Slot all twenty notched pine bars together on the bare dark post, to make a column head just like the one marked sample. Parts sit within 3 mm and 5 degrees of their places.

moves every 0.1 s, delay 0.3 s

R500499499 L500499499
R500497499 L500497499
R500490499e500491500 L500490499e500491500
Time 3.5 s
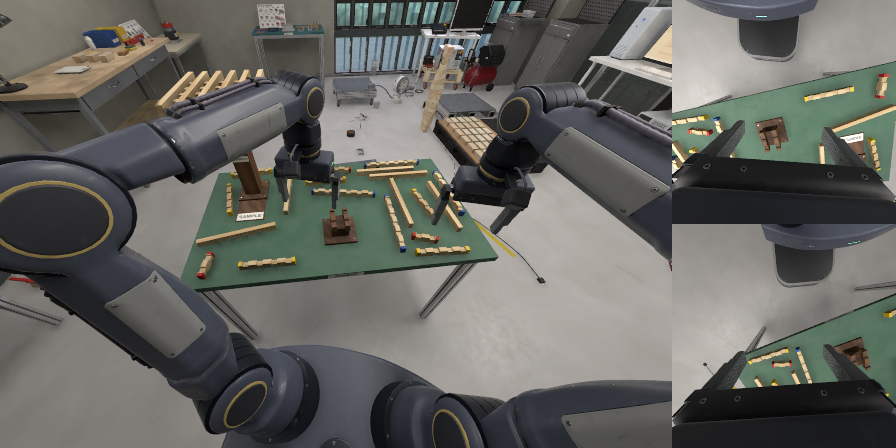C549 R568591328500600500402500520110e583535251 L485593349500600500402500519110e440534285

R499481499e500482500 L500481499e500482500
R499475499e500478500 L499475499e500478500
R500474499e500479501 L499474499e500479500
R500477499e500479501 L500477499e500479500
R500482499e500479500 L500482499e500479500
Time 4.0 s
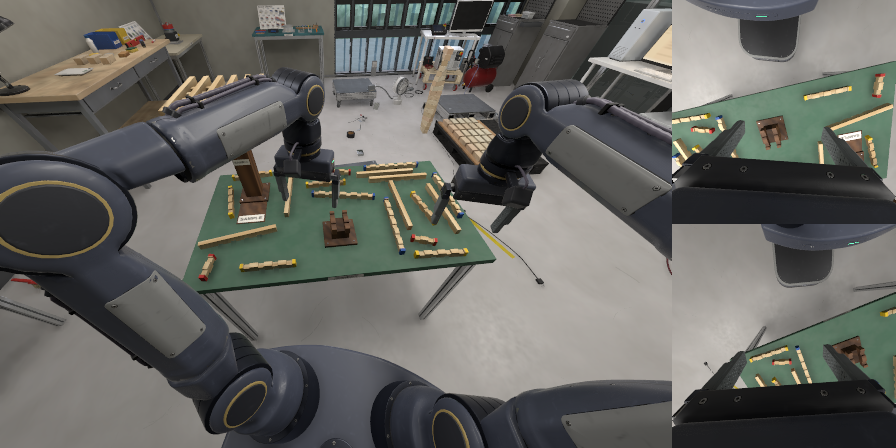C549 R568590328500600500402500520110e583536251 L485592349500600500402500519110e440535285

R500490499e500483500 L500490499e500483500
hold
hold
hold
hold
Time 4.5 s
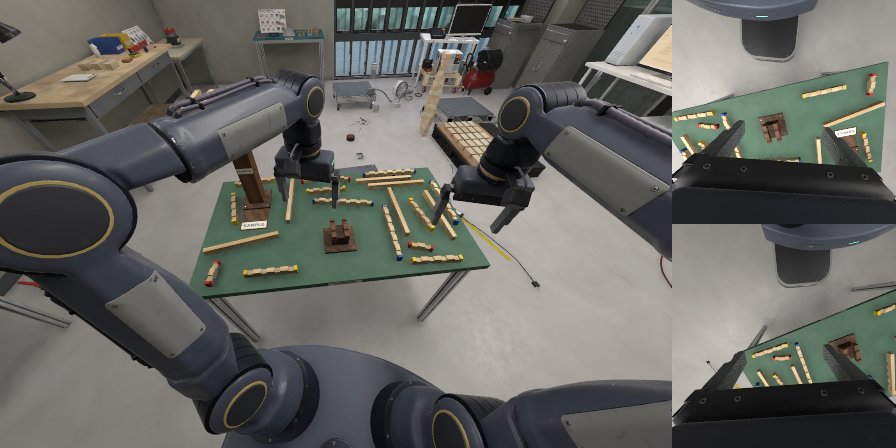C549 R568591328500600500402500520110e583535251 L485593349500600500402500520110e440534285

hold
B501499503
B504495510
B509489520
B514484530
B519480540
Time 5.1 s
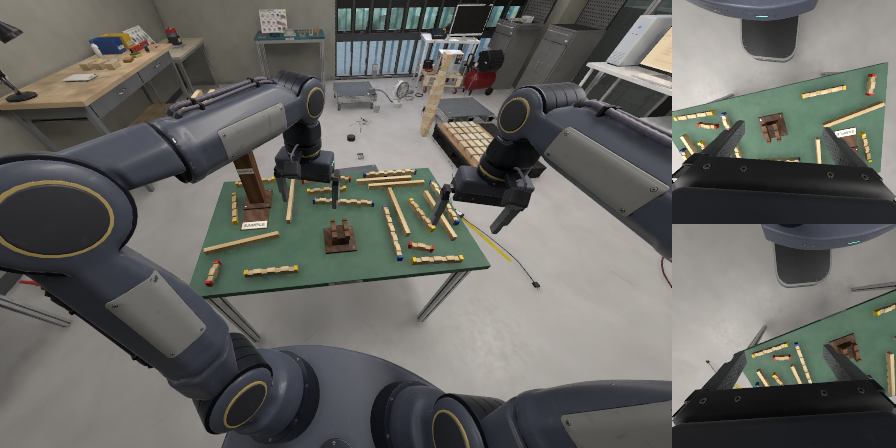C549 R568591328500600500402500520110e583535251 L485593349500600500402500519110e440534285

B523476548
B526472556
B530468565
B533465570
B535463574
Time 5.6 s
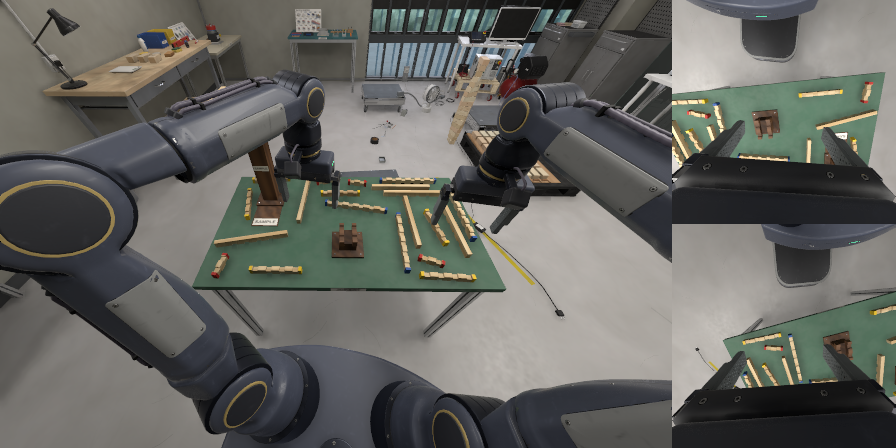C549 R568591328500600500402500520110e582535249 L485593349500600500402500519110e439534286

B537462579
R499499499 B539461581
B540460582
B538461579
L498499498 B537462579
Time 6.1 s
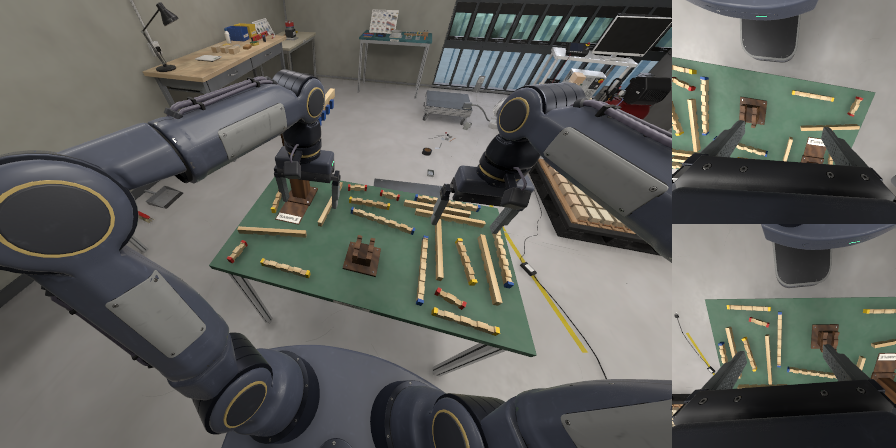C549 R568590328500600500402500520110e583535252 L485593349500600500402500519110e440534286

B535464575
B534465573
B531467566
B528470559
B524474552
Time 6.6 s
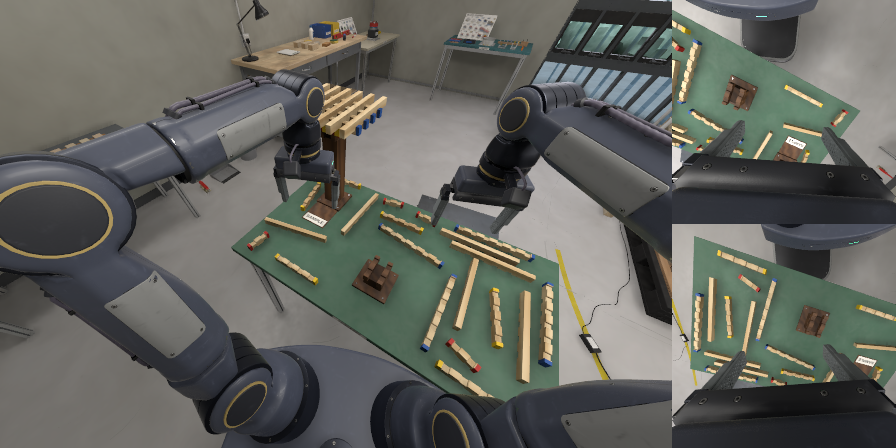C549 R568591328500600500402500520110e581535248 L485593349500600500402500519110e438534285

B520479542
B515483534
B511488525
B506493513
hold
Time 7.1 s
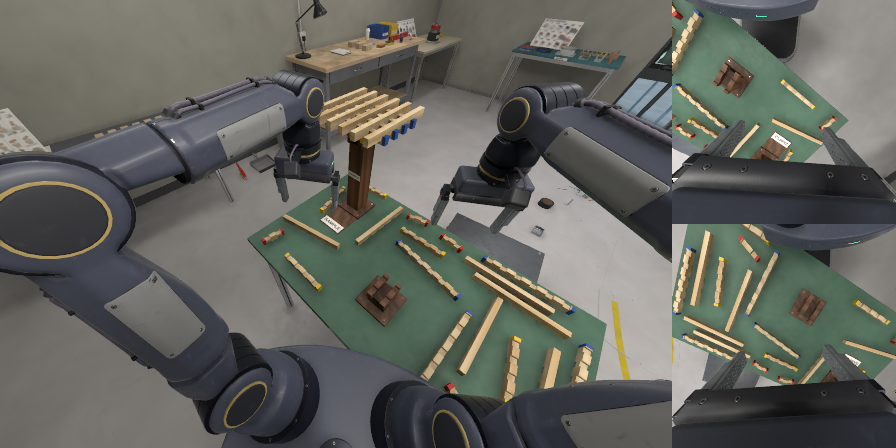C549 R568591328500600500402500520110e583535251 L485593349500600500402500519110e439534284

hold
hold
hold
hold
hold
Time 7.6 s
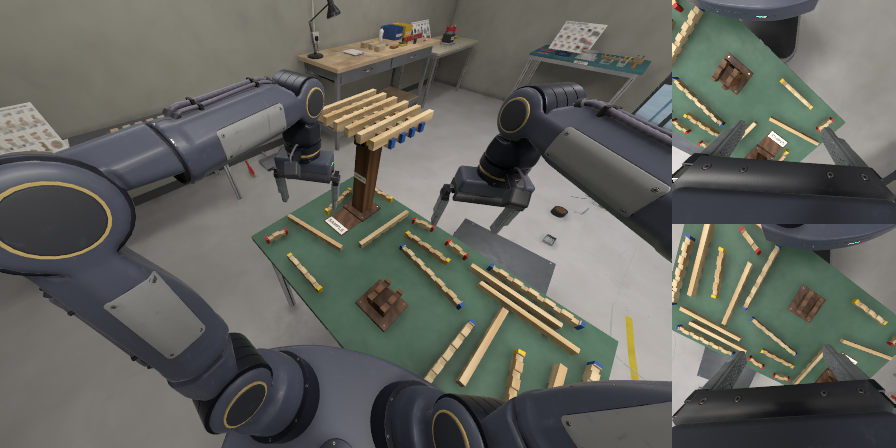C549 R568590328500600500402500520110e583535251 L485593349500600500402500519110e439534285

hold
R505508504500498500460
R512519511500495500460
R519530517500492500460
R523536521500490500500
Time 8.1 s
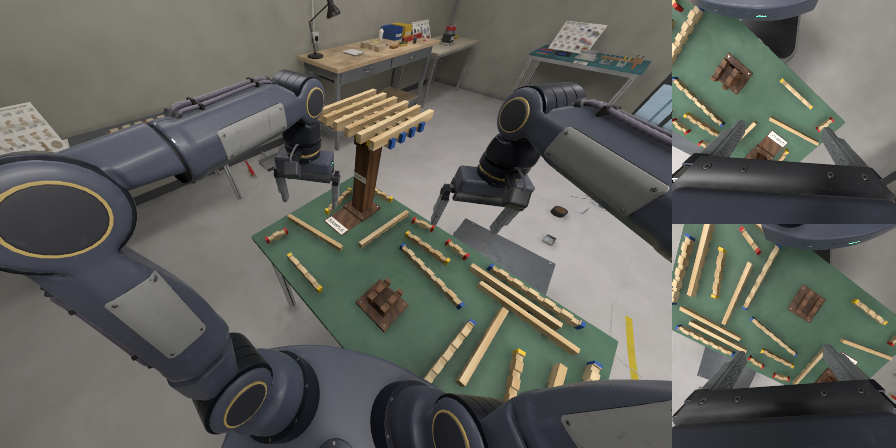C549 R569592329500600500402500519110e583535252 L485593349500600500402500519110e440534285

R526539523500489500500
R526539523501490500500
R526539523501490500500
R525538522501490499500
R524539523501489499460
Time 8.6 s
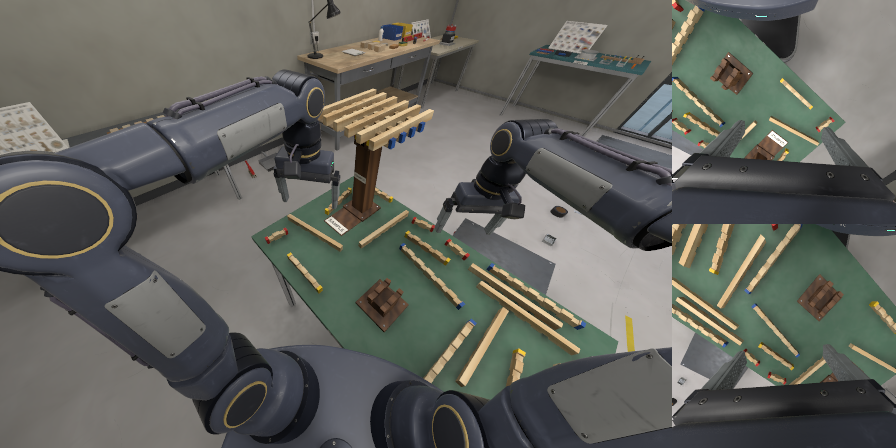C549 R580609339500600499400500503110e585537261 L485593349500600500402500519110e440534285

R525540523501489500460
R525539523501490500460
R525538523501490500473
R526539523501489500500
R526539523501489499500
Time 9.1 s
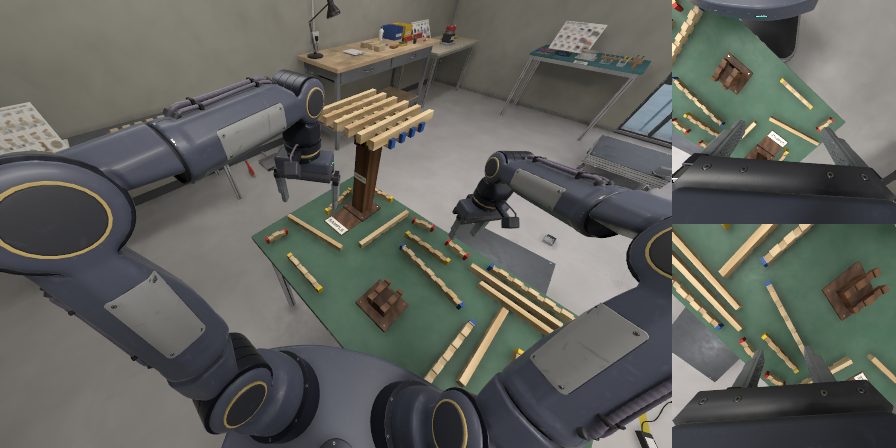C549 R594631352500600499401499484050e591545276 L485593349500600500402500519110e439534285

R525538523501490499500
R525538523500490500500
R525539523500490500500
R525540524501490499500
R524540523501490499500
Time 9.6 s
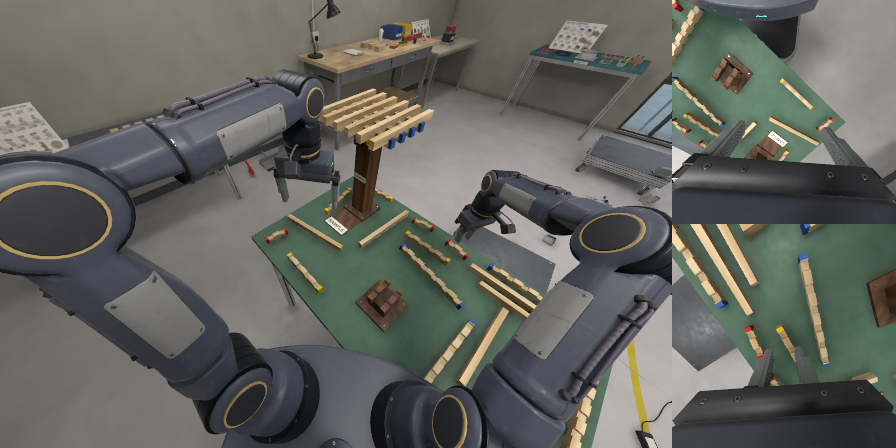C549 R609654366499600499407499463030e599564295 L485593349500600500402500519110e439534285

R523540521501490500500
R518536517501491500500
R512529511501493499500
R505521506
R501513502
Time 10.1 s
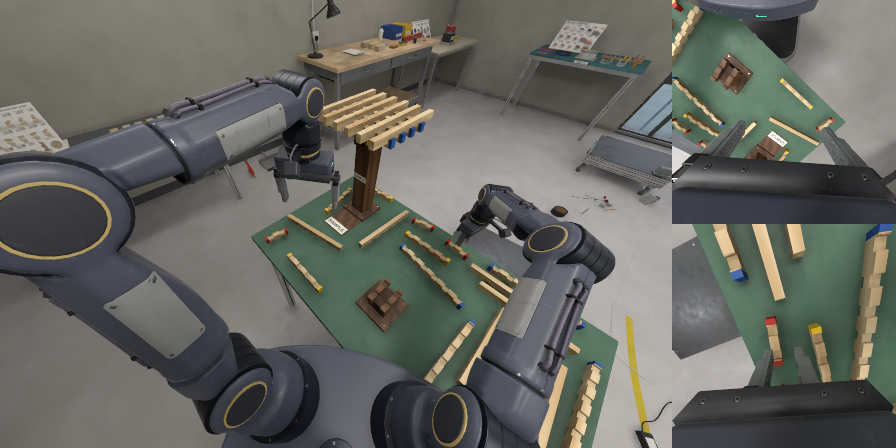C549 R621676377499600499416499446030e602588307 L485593349500600500402500519110e439534284

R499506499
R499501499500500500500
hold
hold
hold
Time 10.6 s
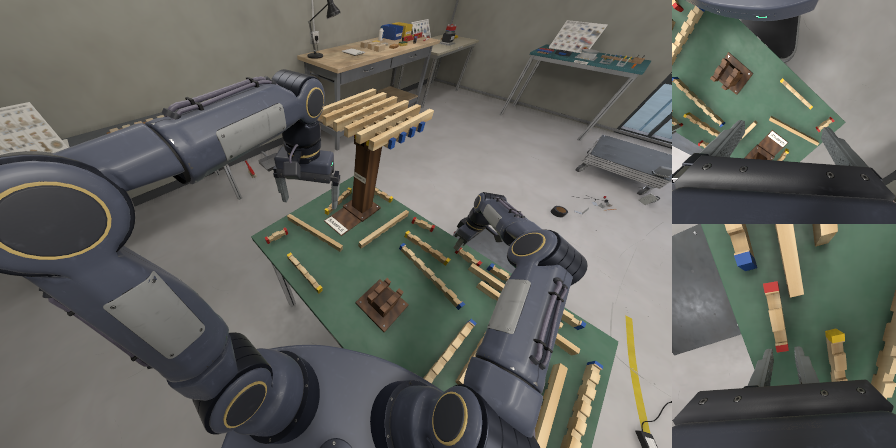C549 R623683379500600500417500444030e602594309 L485593349500600500402500519110e439534284

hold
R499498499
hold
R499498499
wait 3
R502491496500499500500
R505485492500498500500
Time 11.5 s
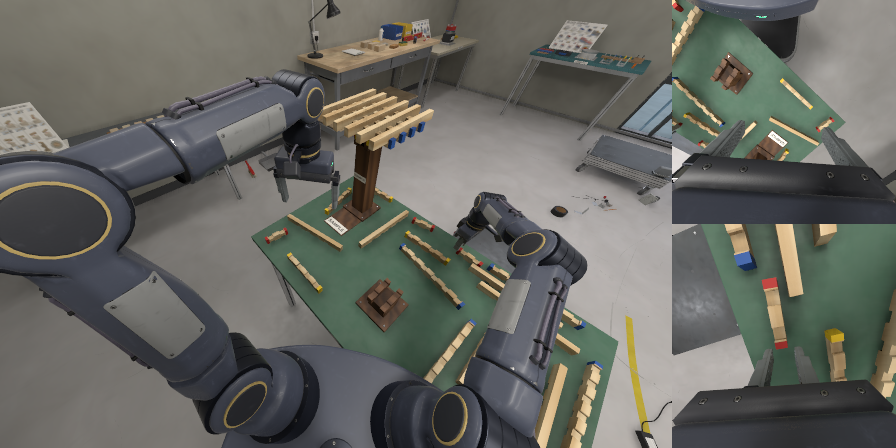C549 R623683379500600500417500444030e602594309 L485593349500600500402500519110e439534284

R512486484500497500500
R518493477500496500500
R518502479501496500500
R512509485500497500500
R506511491500498500500
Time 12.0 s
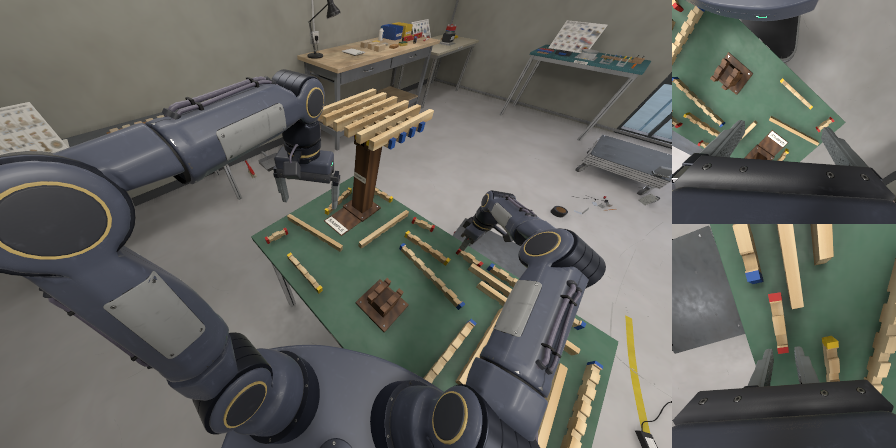C549 R627678374500600500420500441030e604589306 L485593349500600500402500519110e439534284

R501509496
R500504499
hold
hold
R499499499
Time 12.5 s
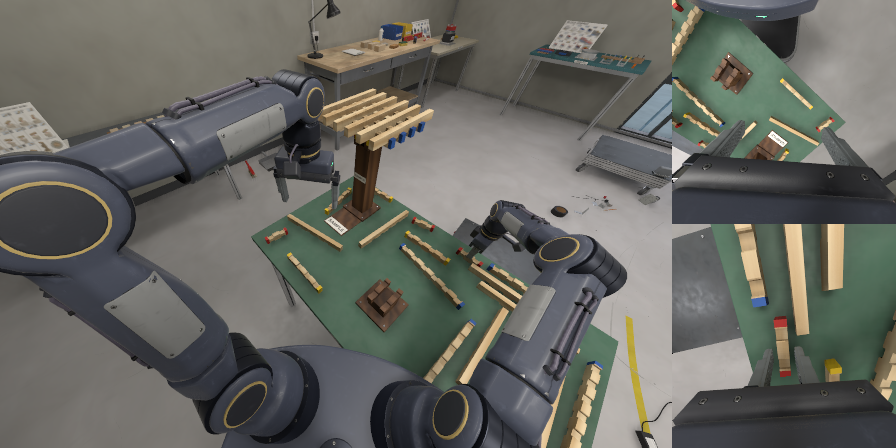C549 R631683369500600500422500437030e609588302 L485593349500600500402500519110e439534285

R499500499
R499506499
R500512499
R500515499
R500513499
R499507500
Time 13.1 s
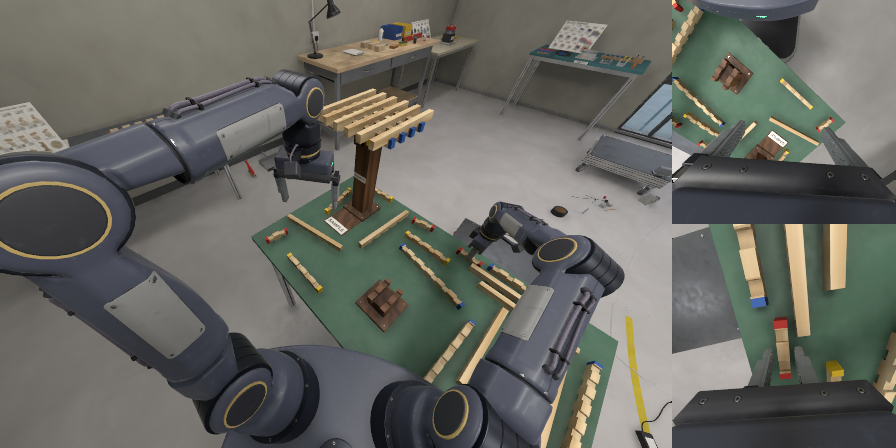C549 R631685369500600500422500438030e609589302 L485593349500600500402500519110e439534284

hold
hold
R499498499500500500470
hold
hold
hold
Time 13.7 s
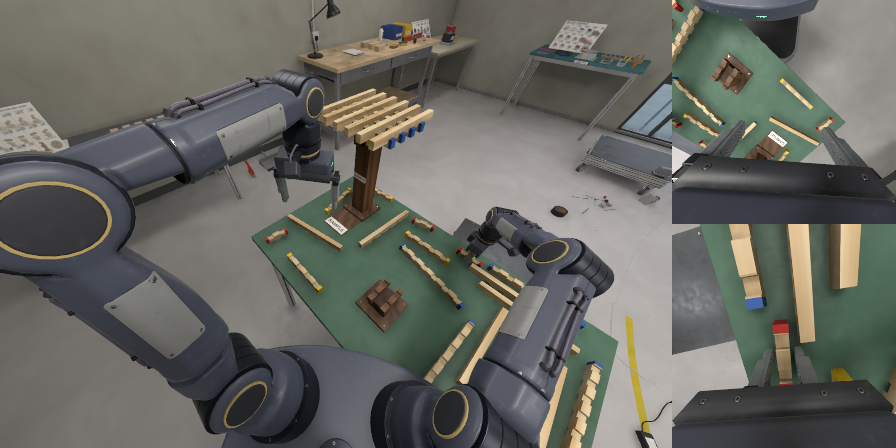C549 R631689369500600500422500438030e609593304 L485593349500600500402500519110e439534284

hold
hold
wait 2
R500486499e502495497 L494509505500503500460
R497474498e501485493 L487520511500505500460
R485467492 L480532517500508500460
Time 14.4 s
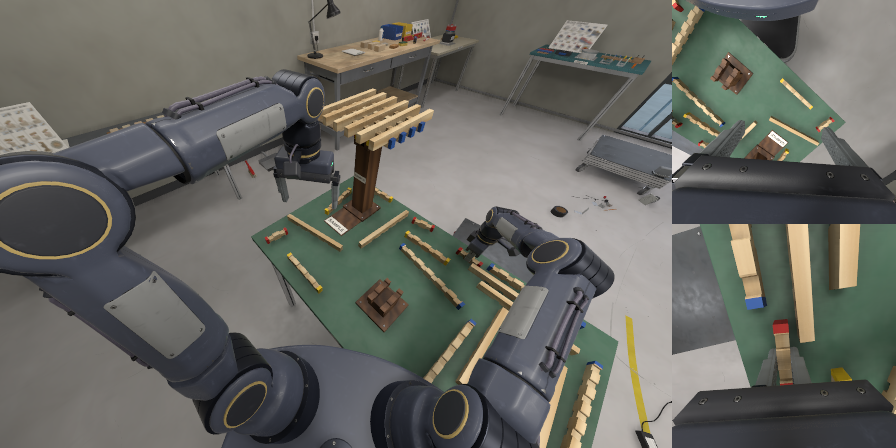C549 R631689369500600500422500438017e609593303 L485593349500600500402500519110e439534284

R470469486500499500500 L477539522500510500460
R460476481 L474542524500511500460
R453484478 L474543525501511500460
R451489476499499500500 L474543524501511499470
R452490477 L475542524501511499500
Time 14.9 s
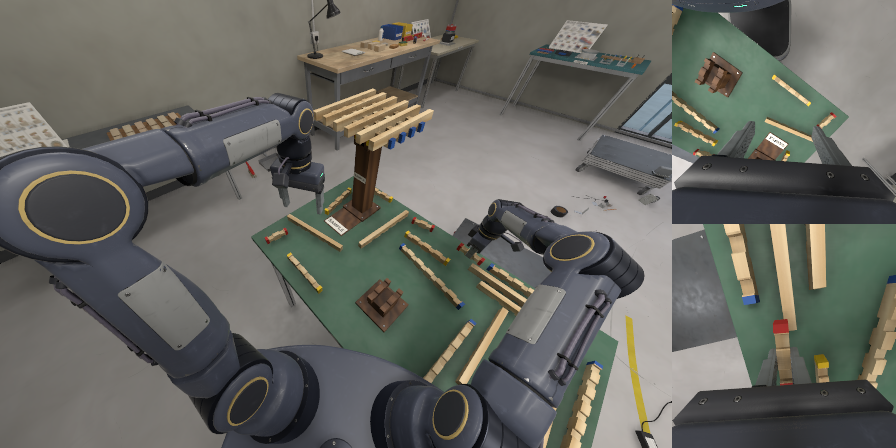C549 R625678366500600501422500437017e608581299 L478606356500600499405500530074e439535289

R452491477500499501500 L475542524501511500500
R452491477500499501500 L475541524501511500500
R451491477 L476541524501511500500
R450490476499499500500 L475543525501511500500
R451491476 L475543524500511500500
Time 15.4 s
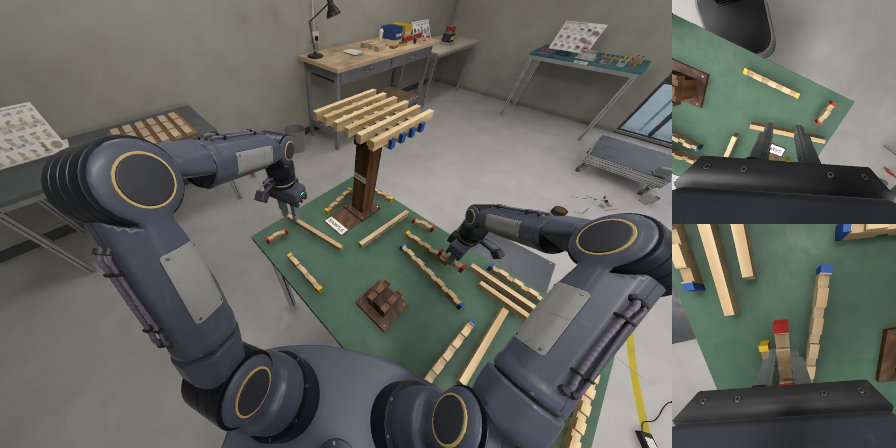C549 R600671354500600500423501436017e601564292 L464629369500600500413500550030e440540301

R451491476500499500500 L475543525500511500500
R451491477 L476542525501511500500
R452491477500499501500 L476541524501511500500
R451491476500498501500 L476543524501512500500
R454492477e484492499 L478542522501511500500
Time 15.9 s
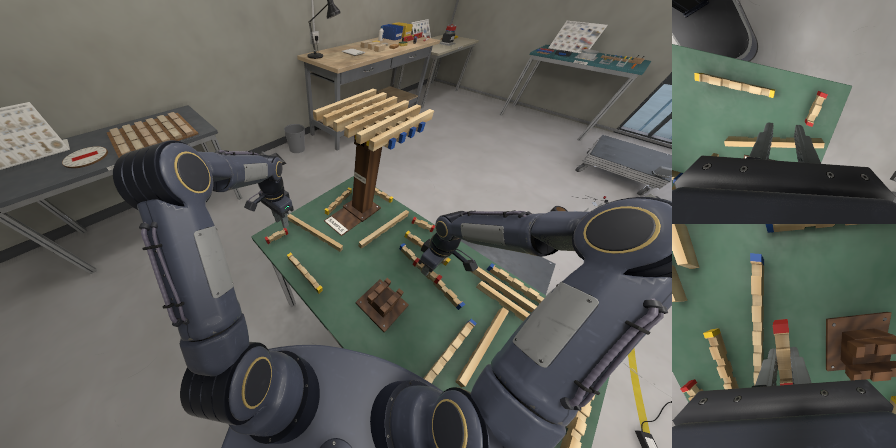C549 R574667342501600500424501435017e590553289 L451653383500600499425501566030e439552318

R460495480 L483538517501509500500
R469499484 L489532512501507500500
R483505491 L495523506
R494509496 L498515502501501501500
R500507499 L500506500
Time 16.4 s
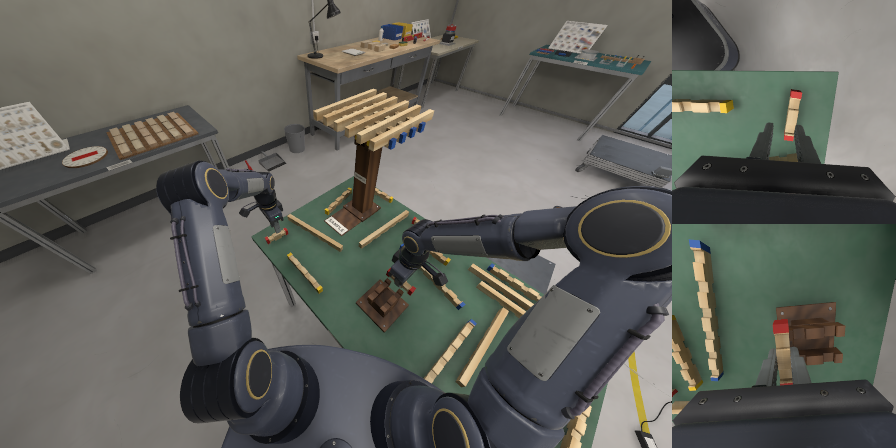C549 R549663331500600501425501433017e581547287 L439676395501600499440501580030e434570332

hold
R500500499
hold
hold
hold
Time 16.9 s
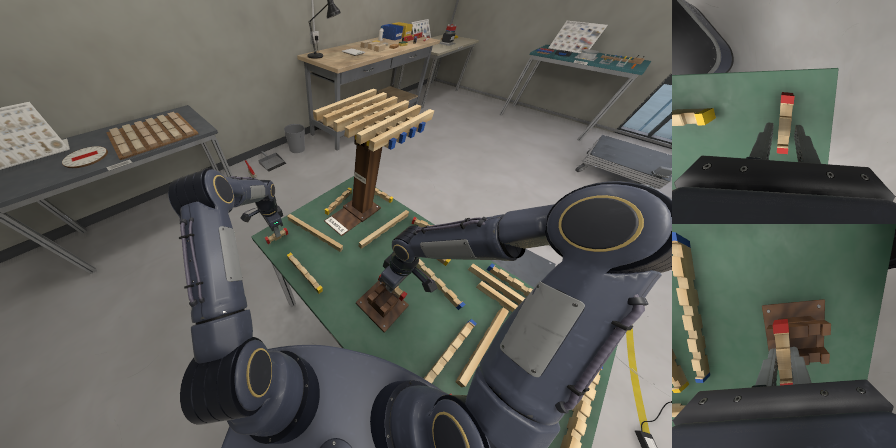C549 R545666328500600500425500433017e578547290 L438683397500600500443500582030e434576335

R501499499
R502500500 L501498498
hold
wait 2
R500504499 L500506499
R500509499500499500500 L500513499
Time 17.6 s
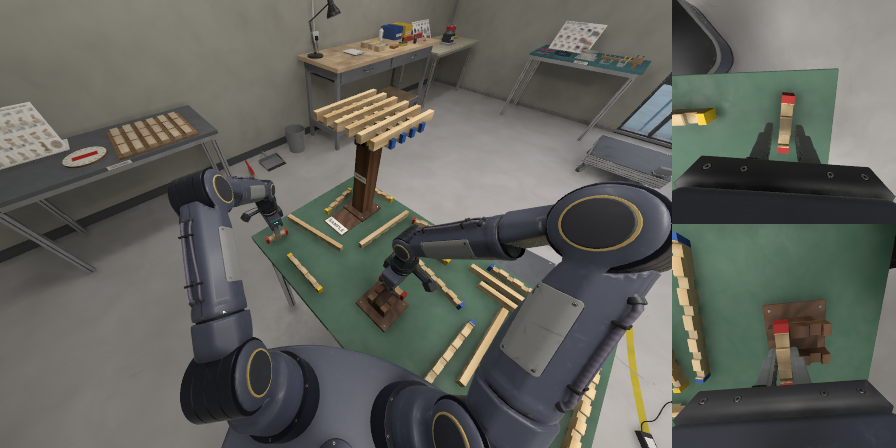C549 R545666329500600500426500433017e578548290 L438683397500600500443500582030e434575335

R501511499 L499515499
R501509499 L499512499
R500506498 L500507499
R501505499
L501499499
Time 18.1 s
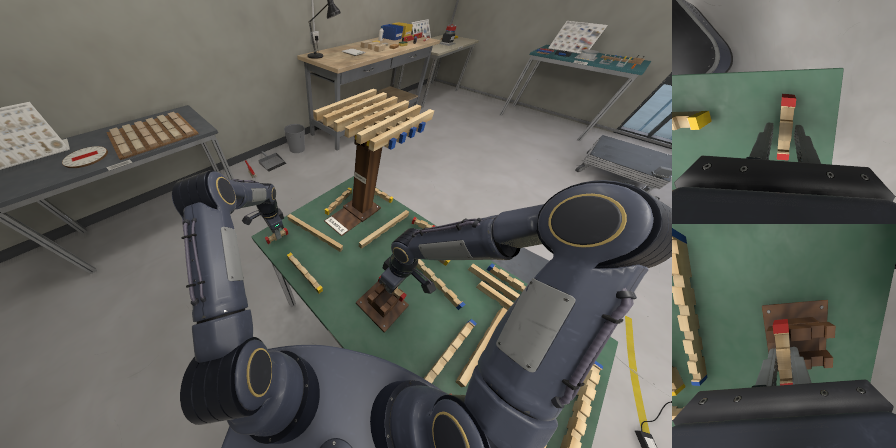C549 R545669329500600500426500433017e577549292 L438688397500600500443500582030e434579337

R501500499500500500513 L501499498500500500470
hold
hold
hold
hold
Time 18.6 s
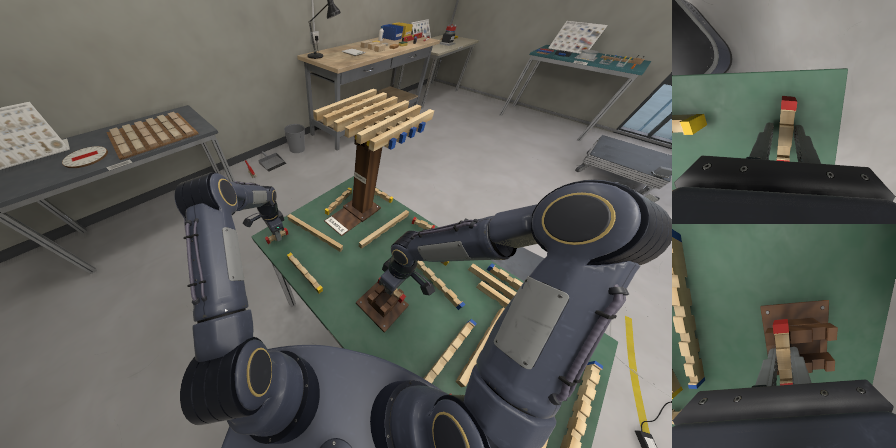C549 R545671329500600500426500433017e577550293 L438689397500600500443500582030e434579337

hold
R500499499
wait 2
R500487499 L500487499
R502476502501500499508 L502474498500501500500
R512477517503497497500 L512467490500506500500
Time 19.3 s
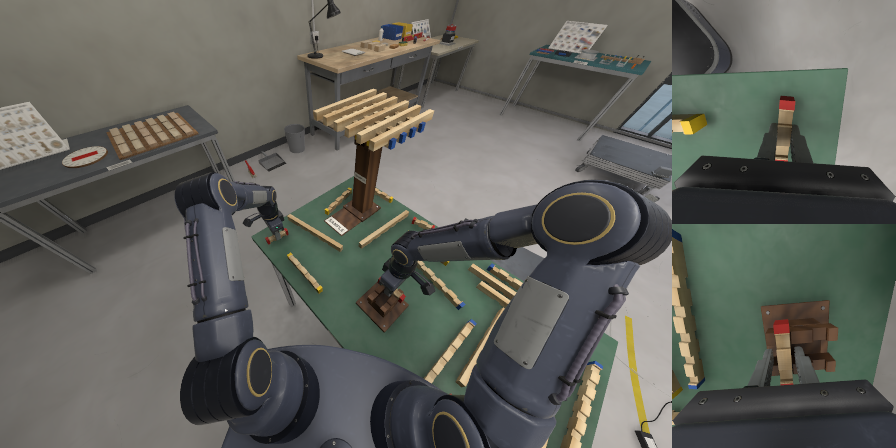C549 R545671329500600500426500433030e577550293 L438689397500600500443500582017e434579337

R523486534506495494500 L524470480500512500500
R529496544508494492500 L534477474500516500500
R530502545508493492500 L538485470499516500500
R531505546509493492500 L540489468500517500500
R531507547509494492500 L541490467500517500500
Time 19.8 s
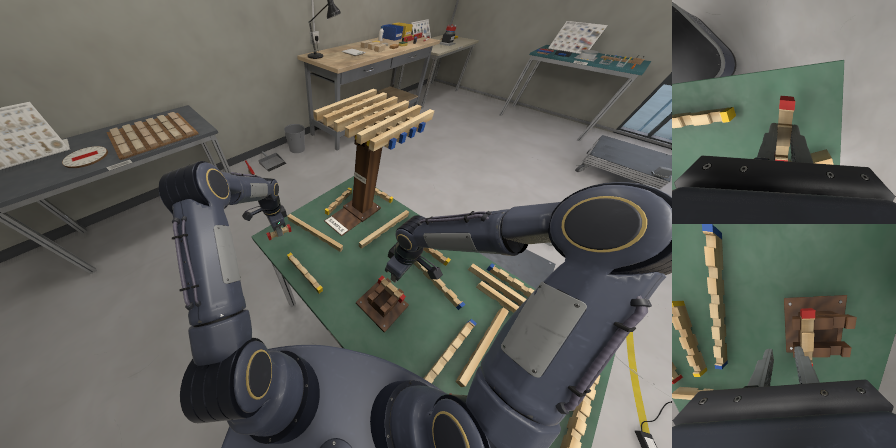C549 R551662339506600506430508430035e579547289 L444677391500600501453499588017e435569332

R530507547510494492500 L541491466500517500500
R530507548510493492500 L542491466499517500500
R529506546509494494500 L541491467499517500500
R530506547508495495500 L542491467500518500500
R530507545505497497500 L541492468500517500500
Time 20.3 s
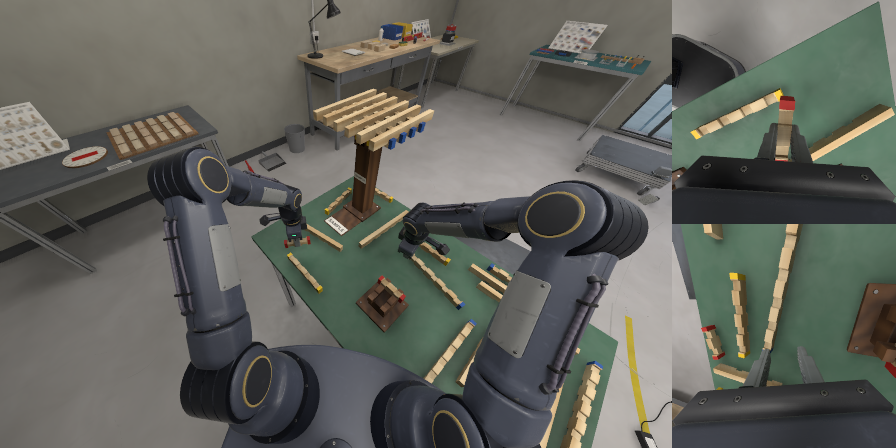C549 R567666364518596523441529425038e578554297 L466671374500600500482499598017e441558325

R528507545 L541492467500517499500
R527507544 L540492468500517499500
R527507544 L540491467500517500500
R528509544 L541491467500517500500
R527511542 L540492467499517500500
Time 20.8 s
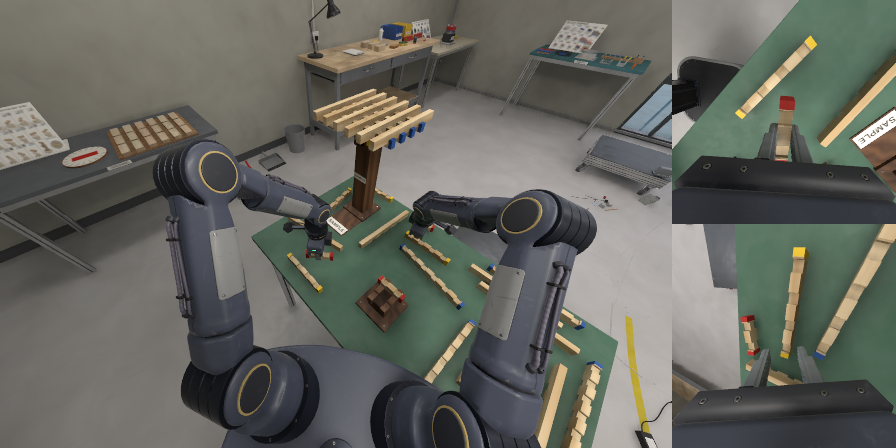C549 R583669389522592532448539424038e581566307 L488667357500600500515500599017e449551320

R522514534 L540492468499517500500
R515516524 L540492468500517500500
R508515513 L540491467500516500500
R502513505 L540491466500517500500
R500507500 L540493467500517499500
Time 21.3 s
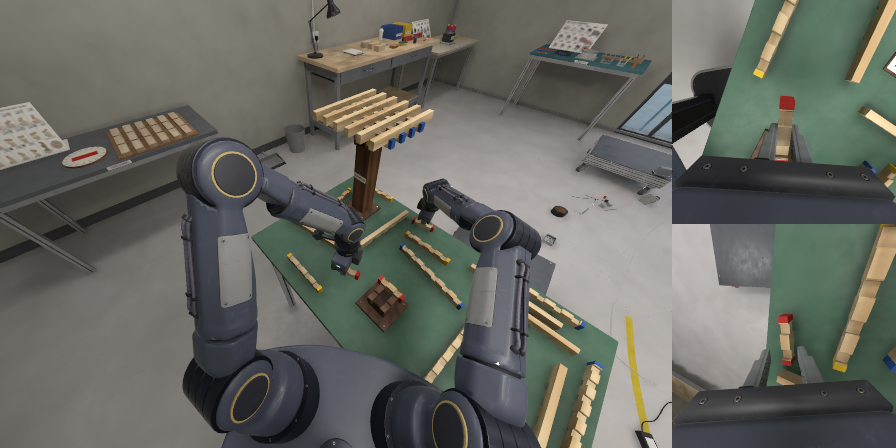C549 R596676410522592532448538424038e584589318 L510663340500600500545500589017e459548316

L539496468500517499500
L531504475499513500500
L521511483500508500500
L510514491500504499500
L502511497
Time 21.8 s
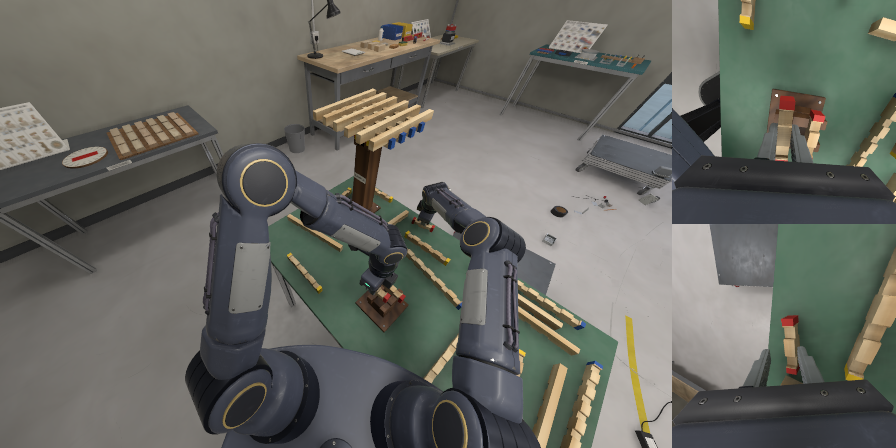C549 R597680412522592532448539424038e583597321 L531660323500600500571500571017e472548314

L499506499
L499502500500500500500
hold
hold
hold
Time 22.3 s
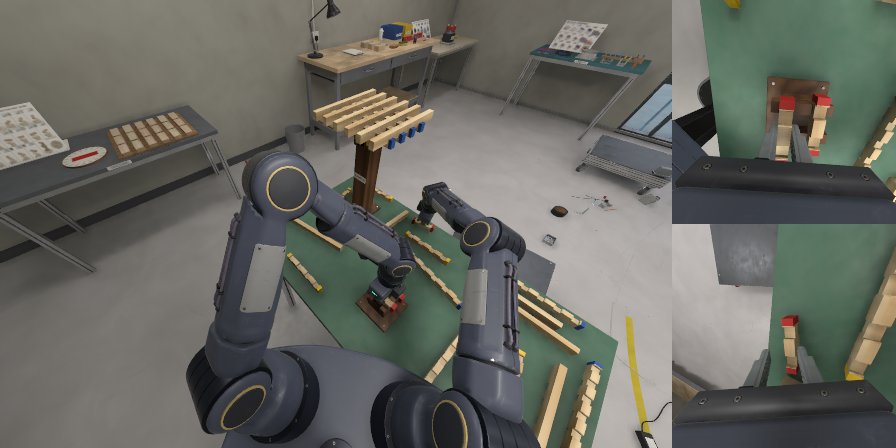C549 R597680412522592532448539424038e583597320 L535666320500600500574500567017e479552315

hold
R498499499
R498498499 L499500499
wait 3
R499507499500500500492 L498502500
R499515499 L498504500
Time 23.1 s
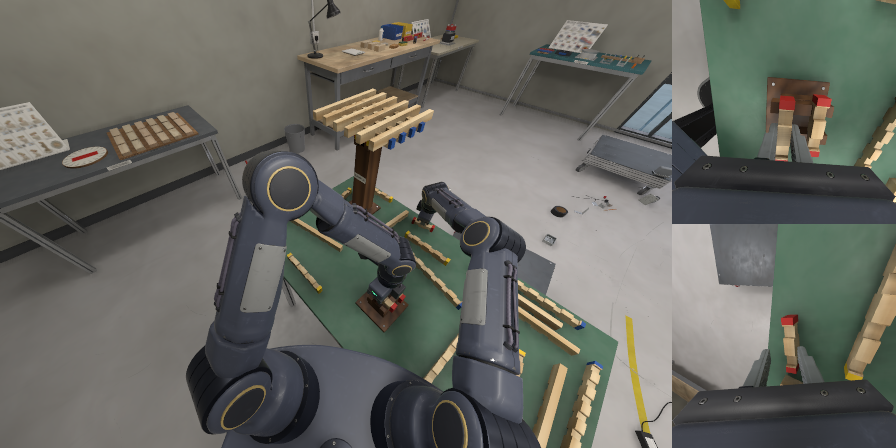C549 R597680412522592532448539424038e583596320 L535666320500600500574500567017e479552315

R499518499 L498505500
R499514498 L498505500
R498510496 L499508499
R497506495 L499509499
L499506499
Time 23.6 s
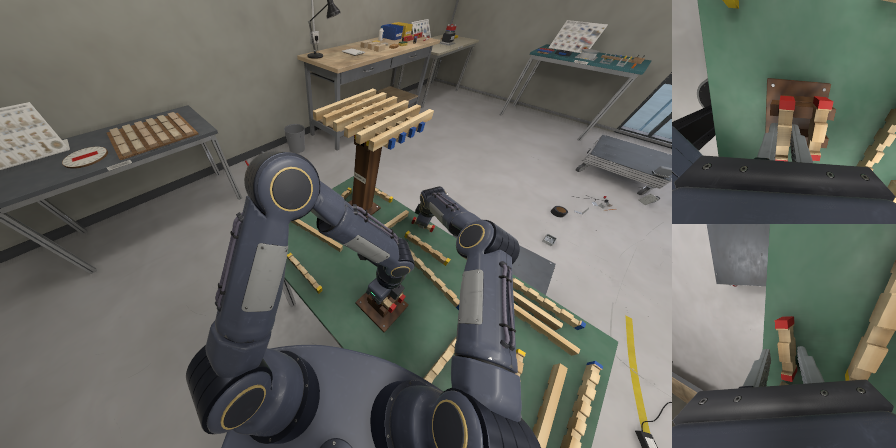C549 R597686413522592532448539424031e582600321 L535668320500600500574500567017e480553316

hold
R499499498
R499499498500500500470 L499499499500500500513
hold
hold
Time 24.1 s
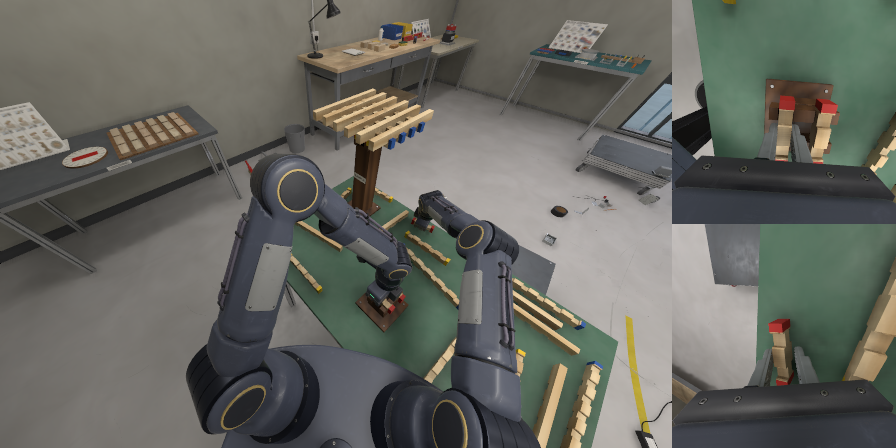C549 R596689411522592532448539424030e582601321 L535671320500600500574500567017e481554317

hold
hold
hold
hold
hold
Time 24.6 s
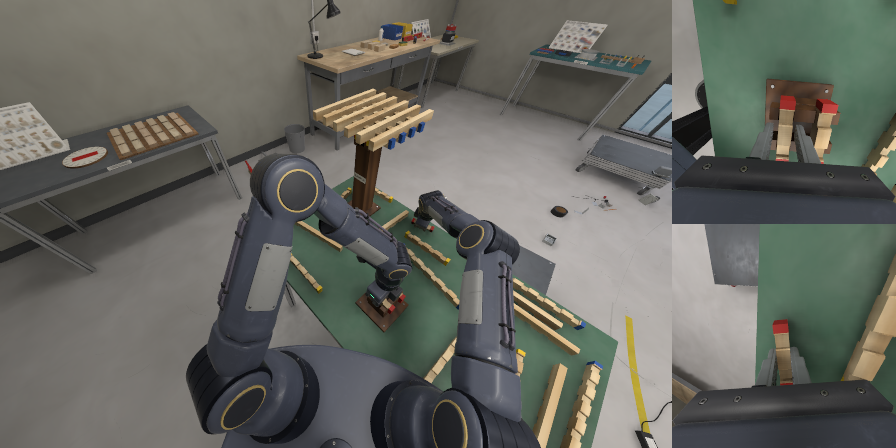C549 R596689411522592532448539424017e583600321 L535671320500600500574500567030e481554317

R499487499 L499487499
R498474498500499500500e505486495 L496476500500499500500
R492468491499495501500 L482474507500496500500
R486470482497490501500 L466479515500492500500
R480477475496487502500 L457487520500490500500
R477484471496486502500 L453494522500490500500
R476489469496485502500 L452498522500490500500
